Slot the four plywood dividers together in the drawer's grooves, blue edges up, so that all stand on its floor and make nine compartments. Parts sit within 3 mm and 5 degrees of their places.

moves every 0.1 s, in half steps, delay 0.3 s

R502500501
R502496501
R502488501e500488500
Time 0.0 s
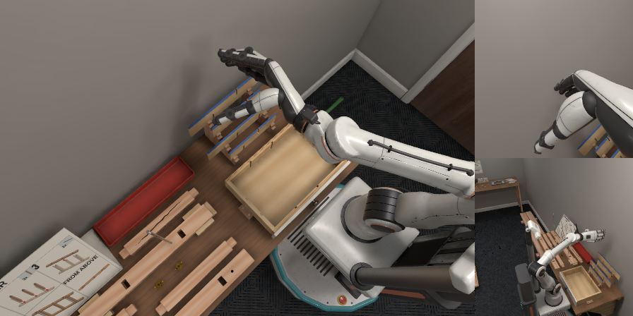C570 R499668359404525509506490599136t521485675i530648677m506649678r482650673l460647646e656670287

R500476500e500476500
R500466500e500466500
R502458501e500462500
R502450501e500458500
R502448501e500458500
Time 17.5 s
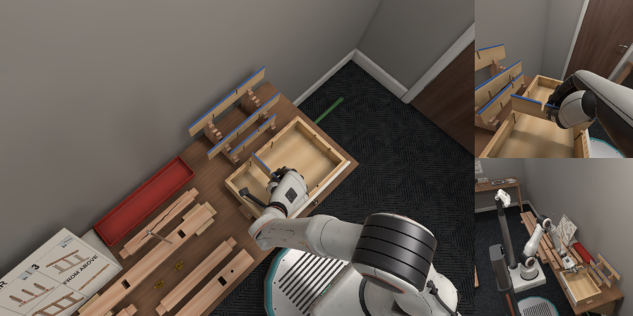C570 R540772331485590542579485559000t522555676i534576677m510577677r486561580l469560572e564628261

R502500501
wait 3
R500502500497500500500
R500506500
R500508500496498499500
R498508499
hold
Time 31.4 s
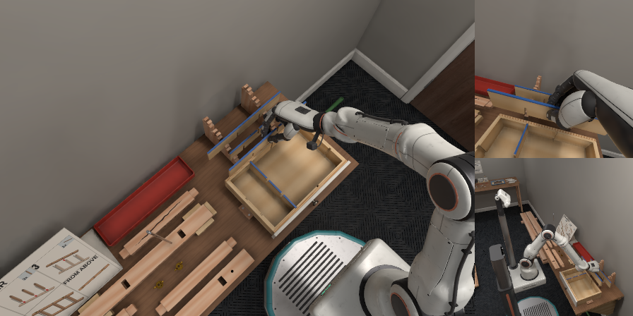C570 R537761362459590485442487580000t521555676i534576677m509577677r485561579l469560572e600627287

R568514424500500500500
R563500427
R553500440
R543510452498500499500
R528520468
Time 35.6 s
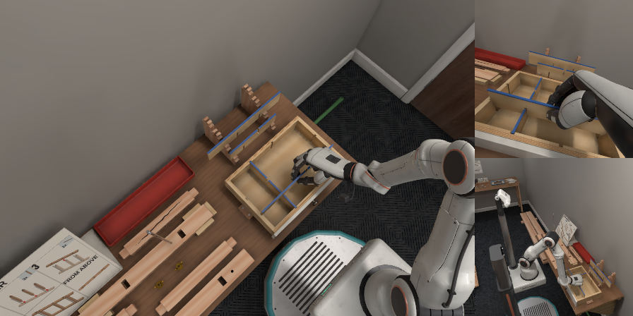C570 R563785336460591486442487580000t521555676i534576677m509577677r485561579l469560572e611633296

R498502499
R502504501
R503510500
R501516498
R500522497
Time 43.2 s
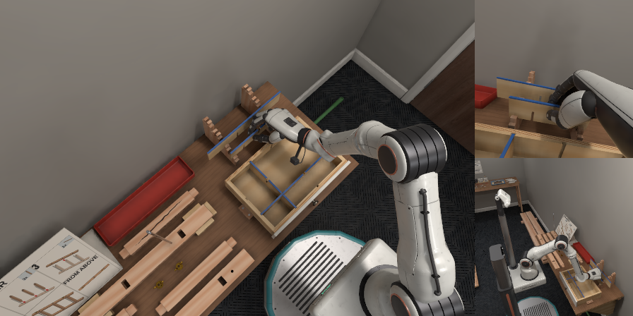C570 R524782377444583505452463580001t521555676i533577677m508578677r486558585l470558576e591651309

R508454493483494486500r499502498
R509450492486494486500
R511456493490494490500
R508470493495496493500r500502499
R504484498
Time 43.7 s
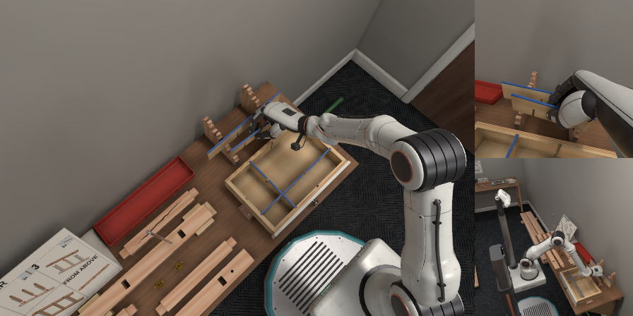C570 R526774376454588490445480581000t521555676i533576677m508577677r486559580l469559573e593642303

R500496497498498499500
R500498497
hold
hold
hold
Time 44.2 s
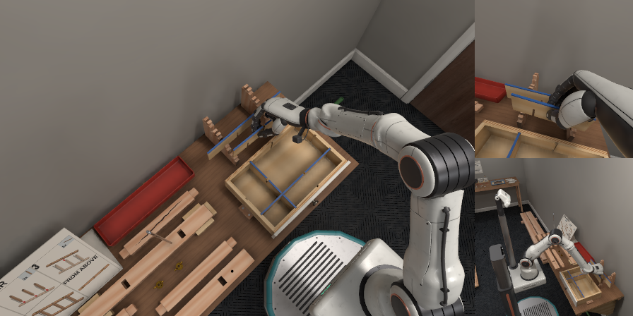C570 R527769375458590485442486580000t521555676i533576677m508577677r486561579l469559572e594637299

R508494493500490500500
R517488488500480500500
R526484487500472500500
R529484482497464500500
R532488479497458500500
R536492477498454499500
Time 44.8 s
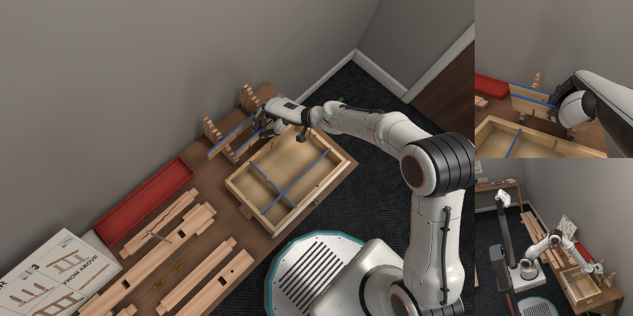C570 R528768373459590482436486576000t521555676i533576677m508577677r486561579l469559572e595638299

R539498477498450499500
R537502476497450500500
R535510474499452502500
R535516474499450502500
R535518474500450500500
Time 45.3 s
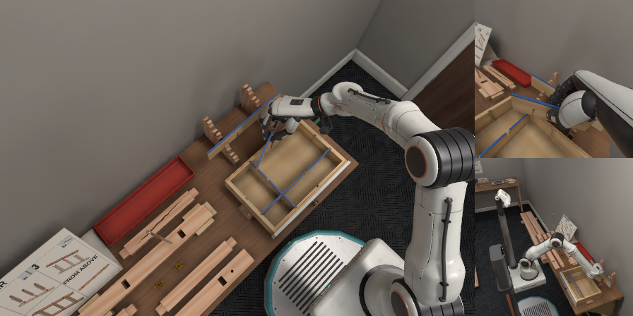C570 R538765367470590468411487545000t521555676i533576677m508577677r486561579l469559572e600642304

R534516476500452500500
R533512475499450502500
R531508474499450502500
R530502472500452500500
R528496474500454500500
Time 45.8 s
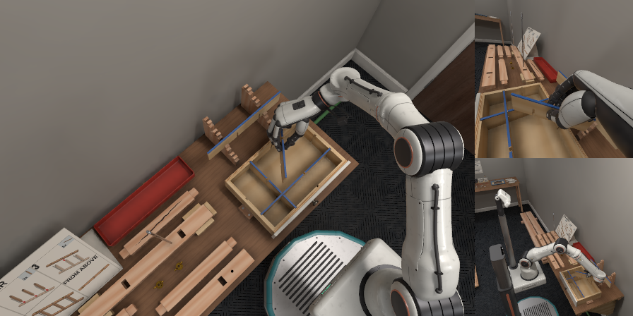C570 R548769360487590459401486501000t521555676i533576677m508577677r486561579l469559572e600653312

R526496477500458500500t503529488i498488496
R523498477500462500500
R518502481500468500500
R514506486500474500500
R509510489500482500500
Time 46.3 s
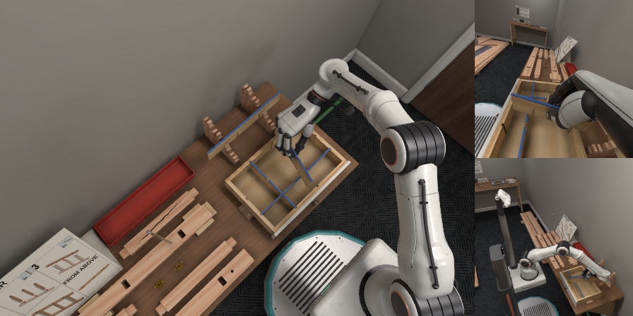C570 R557770354505591458410486459000t521555676i533577677m508577677r486561579l469559572e596660315

R505510491498488499500
R502506494498492499500
hold
hold
hold
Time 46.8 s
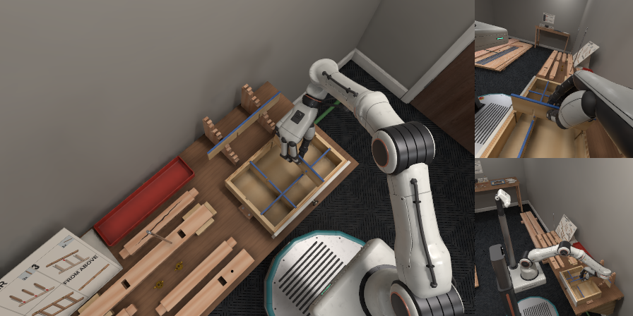C570 R560772351514591460421486440000t521555676i534576677m508577677r486561579l469559572e593663316

hold
R496504502503500500500
R495508503504500501500
R496506502
hold
hold
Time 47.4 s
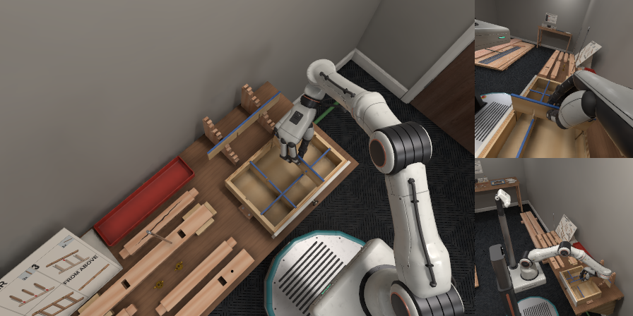C570 R560774351515591461422487439000t521555676i534576677m508577677r486561579l469559572e593664317

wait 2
R501500498
R501504498501500498500
R501506498
R501508496
R502506497
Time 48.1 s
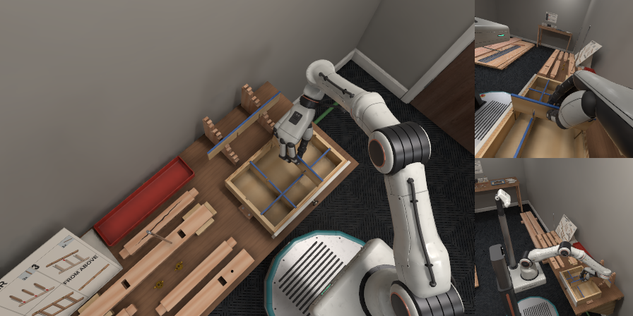C570 R560775352514591462422487439000t521555676i534576677m508577677r486561579l469559572e592664317

R502506497
R501508498500500500500
R498512499498500499500
R497508500497500498500
R497504500
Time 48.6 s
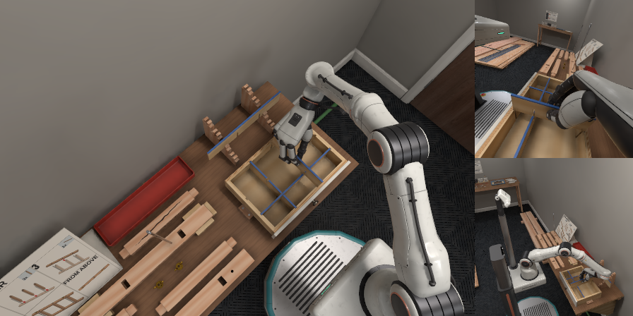C570 R560777351515591462422487439000t521555676i534576677m508577677r486561579l469559572e592665317

hold
hold
R501498498
hold
R501500498
R500510500
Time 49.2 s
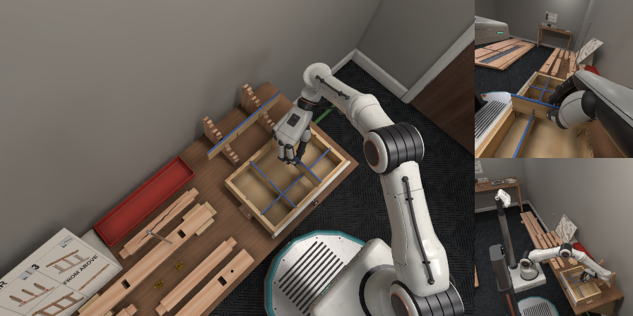C570 R560779352516590461422487439000t521555676i534576677m508577677r486561579l469559572e592668318

R500520500
R501524498
R501522498
R501514498500500500500
R500508497
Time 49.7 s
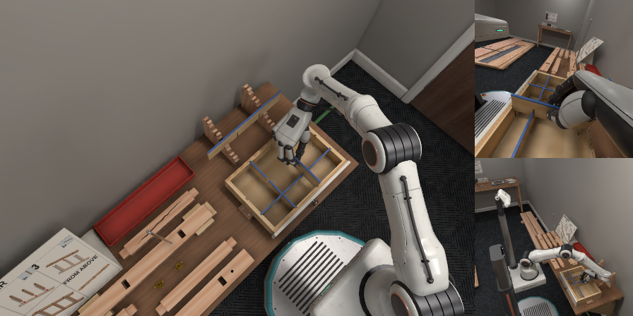C570 R560782352516590460422487439000t521555676i534576677m508577677r486561579l469559572e591670319

R500504497
R502502497
R501502498
R498502499
R498510499
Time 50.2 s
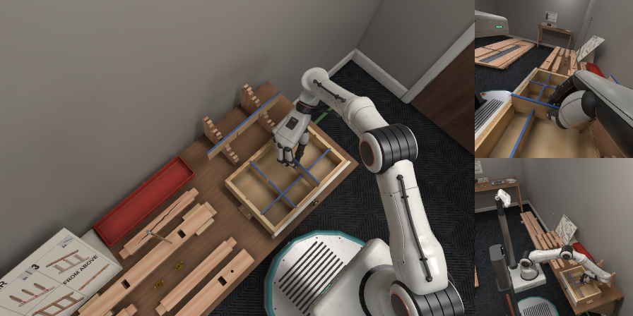C570 R560786352516590460422487439000t521555676i534576677m508577677r486561579l469559572e591674320

R501518498
R502522497
R502524497
R501522498
R500518497
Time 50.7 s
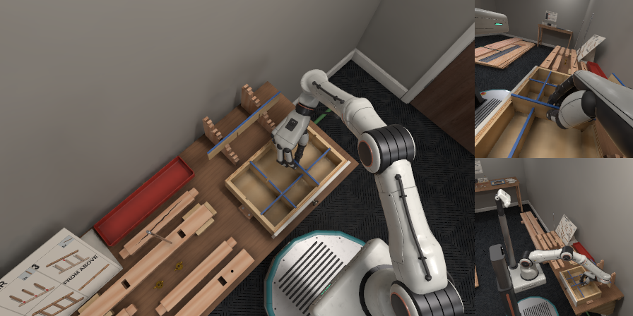C570 R560789352516590460422487439000t521555676i534576677m508577677r486561579l469559572e591676321

R500510497t502529488i497487495
R501504498
R501502498
hold
hold
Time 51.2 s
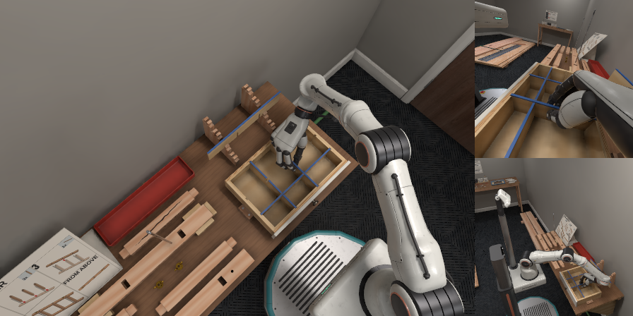C570 R560795352516590460422487439000t521555676i534576678m508577677r486561579l469559572e591680322

Rt501515495i498494497m500493497
Rt499500500i500499500m500499500
Rt500499500i500501500m500501500
Rt500499500i500501500m500502500
Rt500499500i500502500
Rt500498500i500503500m500502500
Rt500491500i500510500m500508500r500497504l501498504
Rt500492500i500508500m500508500r500496505l500498504
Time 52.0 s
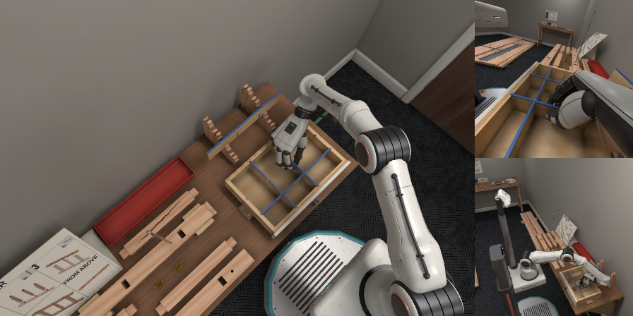C570 R560795352516590460422487439005t521553676i534579678m509579678r486561579l469559572e591680322

Rt500495500r500498508l501497508
Rr500499505
R500490497i500501500r500500504l500500504
R500478497r500500503l500500503
R500462500r500500503
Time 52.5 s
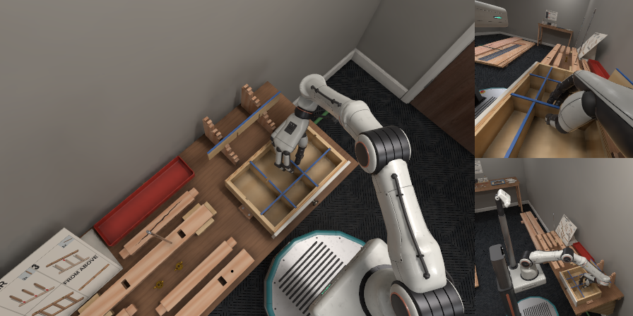C570 R560795352516590460422487439021t521545676i534587678m509587678r486558587l469556579e591680322

R499444502500504503500r500500503l501500502
R498438503501512508500r500500503l501500502
R494446508499526517500
R492458514498536522500
R489464517499540524500
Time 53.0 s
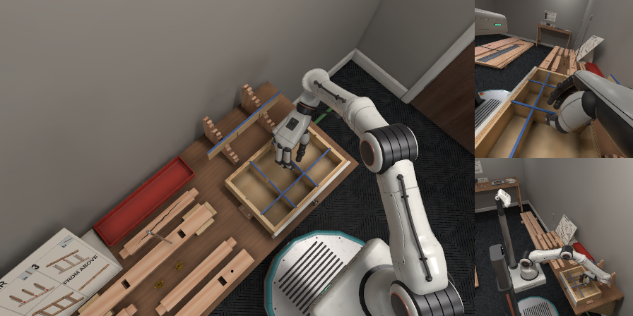C570 R559785352514591461421486441022t521545676i534588678m509588678r486557592l469556583e592674320

R486466514497544526500
R484470513497544526500
R483472515497546523500
R480476515498546522500
R479478517498546519500
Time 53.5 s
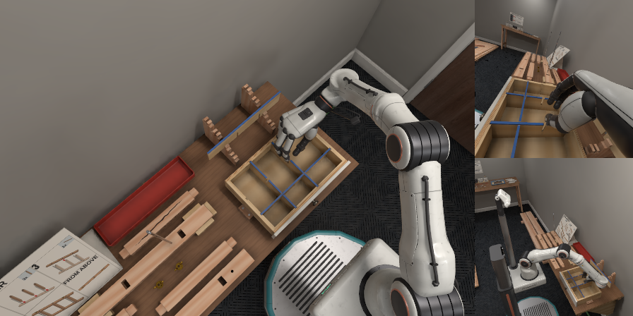C570 R554775356481590461410468471022t521545676i534588678m509588678r486558593l470556585e601662318

R476480517496546518500
R474482517496548515500
R471484518497550513500
R467486520498548509500
R463488521498548506500
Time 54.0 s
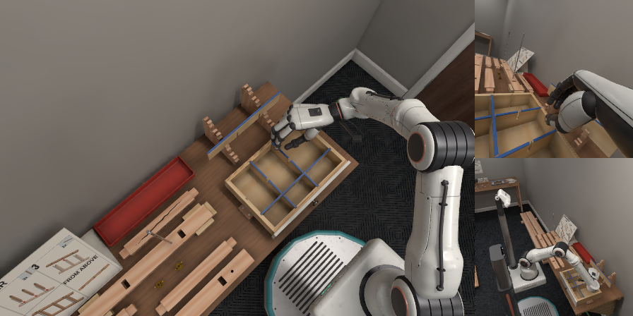C570 R547768362451583474413452511022t521545676i534588678m509588678r486558593l470556585e609654314

R455488525500548503500
R448490530501548498500
R443494534501546496500
R441498535502542494500
R444500532502536494500
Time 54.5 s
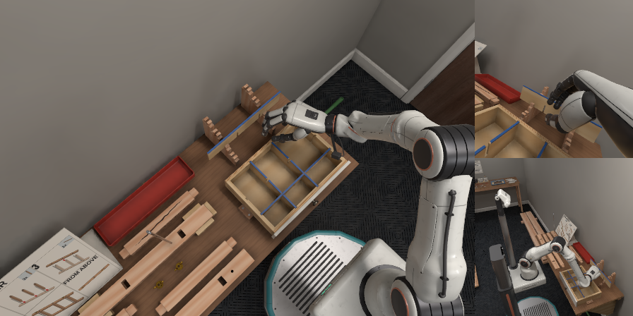C570 R534764372440580501432448553022t521545676i534588678m509588678r486558593l470556585e603643306

R448500530502530494500
R457502525502522494500
R465502521501516496500
R477502513501510498500
hold
